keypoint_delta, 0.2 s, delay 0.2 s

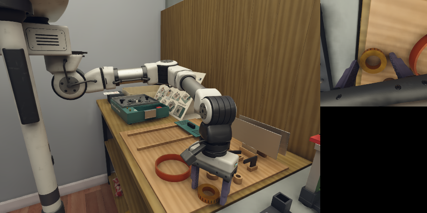R 129 345 373, -1 100 -1, -75 0 66, 70. Base. Camera 1217, 0 29 96, 100 -1 0

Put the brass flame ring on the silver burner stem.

R500500500478500520521500481 B500500500
